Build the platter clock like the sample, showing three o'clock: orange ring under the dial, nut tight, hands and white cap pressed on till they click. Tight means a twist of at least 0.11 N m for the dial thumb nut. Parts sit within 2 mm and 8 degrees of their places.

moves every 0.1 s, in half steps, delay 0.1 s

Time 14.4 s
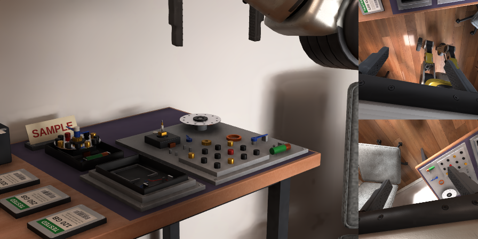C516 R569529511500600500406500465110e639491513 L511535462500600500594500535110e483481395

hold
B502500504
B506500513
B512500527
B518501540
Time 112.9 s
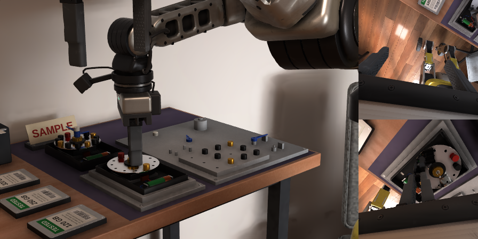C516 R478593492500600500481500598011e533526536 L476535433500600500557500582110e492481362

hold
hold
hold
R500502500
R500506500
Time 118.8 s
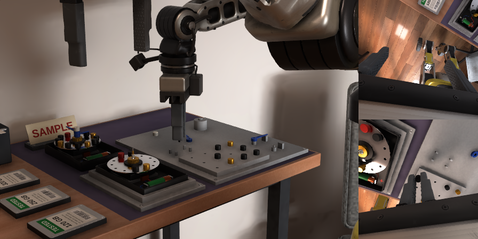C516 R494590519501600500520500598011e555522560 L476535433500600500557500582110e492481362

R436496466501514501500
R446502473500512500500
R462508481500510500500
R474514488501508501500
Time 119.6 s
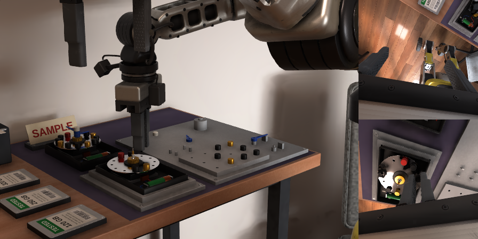C516 R479593511500600501533499595011e540525547 L476535433500600500557500582110e492481362

R500502500
hold
hold
R500504500
R499506499
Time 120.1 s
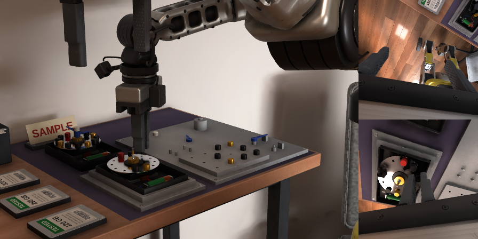C516 R479593511500600500533500595011e540525547 L476535433500600500557500582110e492481362

R497508500
R499508501
hold
hold
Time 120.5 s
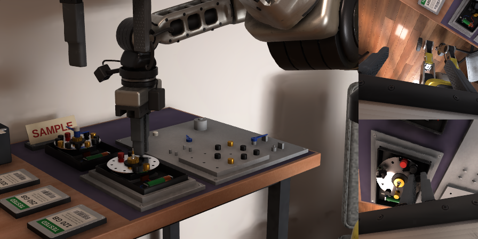C516 R479595511500600500533500595011e540526546 L476535433500600500557500582110e492481362

R500500500
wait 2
R501502499
R501506499
hold
R500502500500500500506
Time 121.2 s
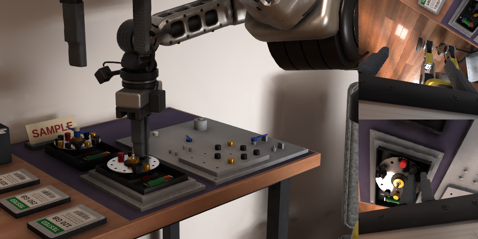C516 R479596511500600500533500595011e540527546 L476535433500600500557500582110e492481362

hold
hold
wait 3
R500492500
R504482502
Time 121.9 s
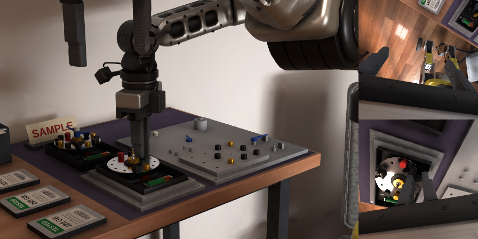C516 R479596511500600500533500595017e540527546 L476535433500600500557500582110e492481362

R528476507
R554476513500500500505
R573484519
R582492521
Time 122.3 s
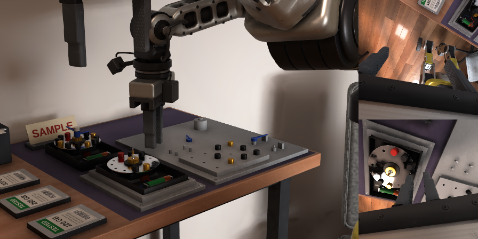C516 R487591513499600500533500595022e544524551 L476535433500600500557500582110e492482362

R588500521
R588506521
R581512519
R571516517
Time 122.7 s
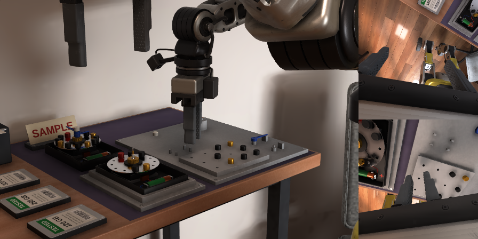C516 R505591517499600500533500595022e558522562 L476535433500600500557500582110e492482362

R552520513
R532520509
R517516504
R506512500
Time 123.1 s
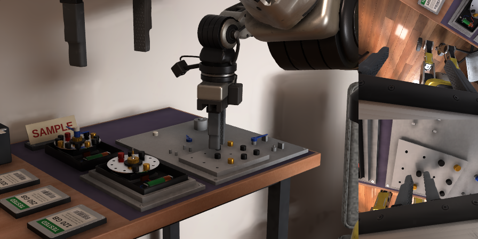C516 R515595520499600500533500595022e567524567 L476535433500600500557500582110e492482362

R500508500
R497506500
hold
R500500500
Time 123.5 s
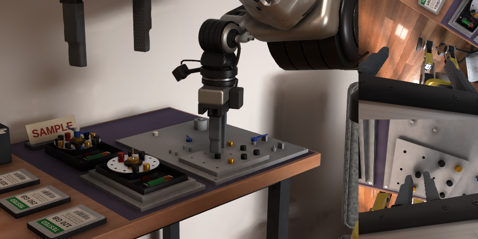C516 R515597520500600500533500595022e567525567 L476535433500600500557500582110e492481362

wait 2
R500506500
R500514500
R500518500
R500516500
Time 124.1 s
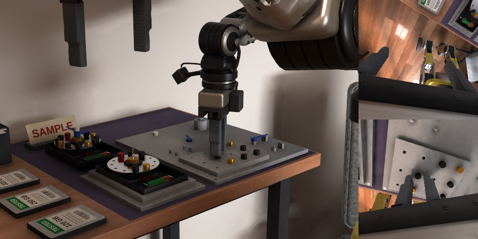C516 R515598520500600500533500595022e567526567 L476535433500600500557500582110e492481362

R500510500
hold
R500502500
R500502500500500500487
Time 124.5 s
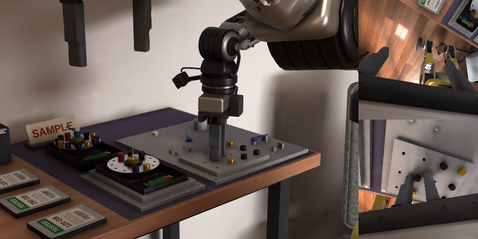C516 R515600520500600500533500595022e567527567 L476535433500600500557500582110e492481362

R500500500
Re496490498
hold
R500498500500500500497
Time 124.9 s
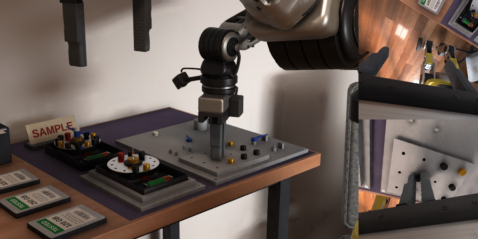C516 R515600520500600500533500595011e567526567 L476535433500600500557500582110e492481362

R500490500
R495478497
R474462483
R450454467
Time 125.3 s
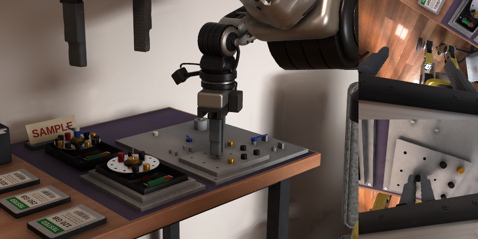C516 R514597519500600500533500595011e566525567 L477535433500600500557500582110e492481362

R431456455
R420466448
R414474445
R413482444
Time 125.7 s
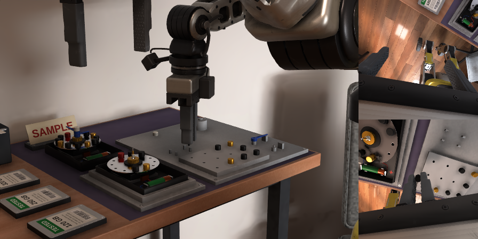C516 R499589509500600500533500595011e553522559 L476535433500600500557500582110e492481362

R414488445
R417494448
R426504453
R439514461
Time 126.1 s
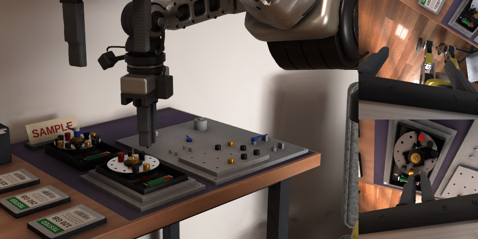C516 R479586496500600500533500595011e535522540 L476535433500600500557500582110e492481362

R459524475
R475528487
R490524495
R496516498
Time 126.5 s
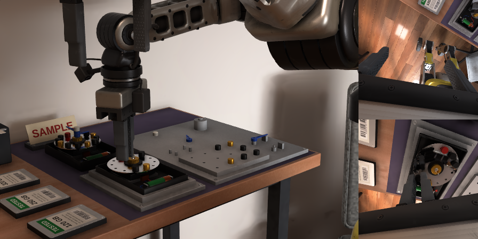C516 R473591492500600500533500595011e531525533 L476535433500600500557500582110e492481362

R500510500
R500506500
hold
hold
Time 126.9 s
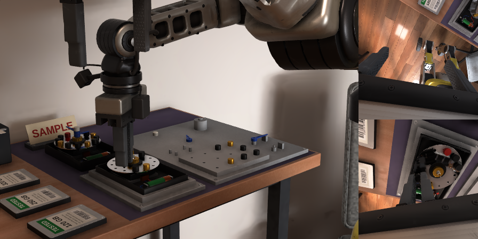C516 R473593492500600500533500595011e531527533 L476535433500600500557500582110e492481362

hold
R500504500
R499506501
R499508501
R500508500
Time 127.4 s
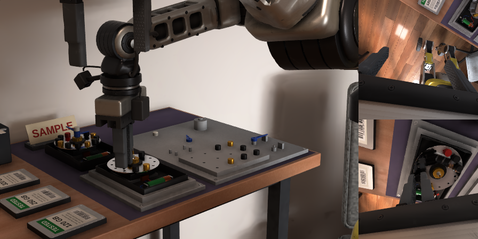C516 R472594492500600500533500595011e531527533 L476535433500600500557500582110e492481362

hold
hold
R500502500
hold
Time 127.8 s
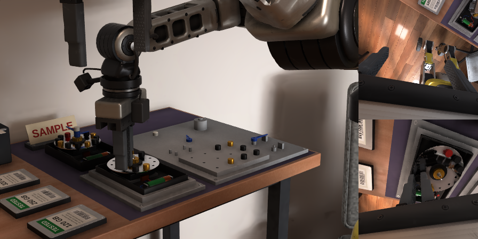C516 R472595492500600500533500595011e531527533 L476535433500600500557500582110e492481362

hold
R500504500
R500506500
hold
R500502500500500500506
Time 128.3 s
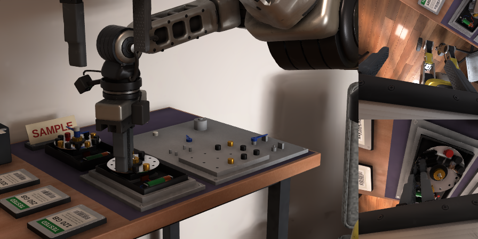C516 R473596492500600500533500595011e531528533 L476535433500600500557500582110e492481362

hold
hold
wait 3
R500490500
R504478502
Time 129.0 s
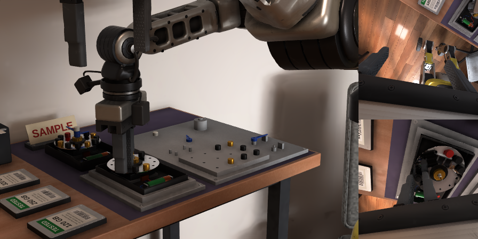C516 R473596492500600500533500595017e531528533 L476535433500600500557500582110e492481362

R519456510500506500500
R540442518500510500505
R565452528500512500500
R587476535501512499500
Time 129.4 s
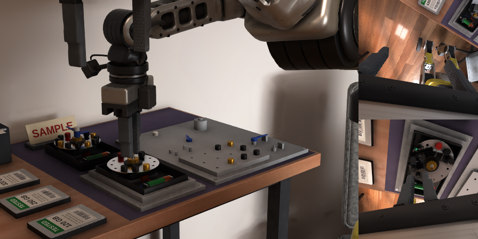C516 R477587494499600500536500593022e534523538 L476535433500600500557500582110e492481362

R597496540500514497500
R598508542499514499500
R598518542500514500500
R597526540500514500500e573500558
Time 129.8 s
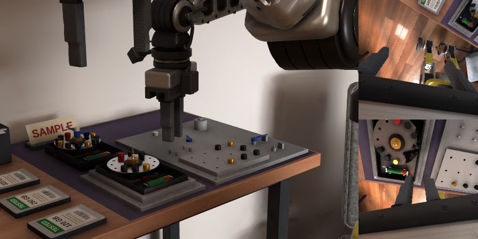C516 R499585503499600500546500589022e550520557 L476535433500600500557500582110e492481362

R590530538499512499500
R581534535500512497500
R562534525500510497500
R541530517501506499500
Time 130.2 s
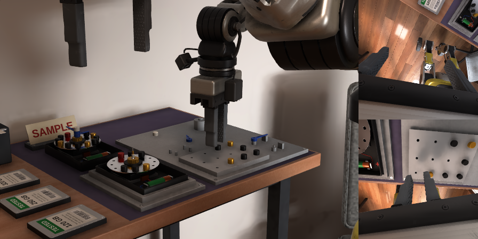C516 R516591510499600500553500585022e562522565 L476535433500600500557500582110e492482362

R518522508
R505514503
R500508500
R500506500
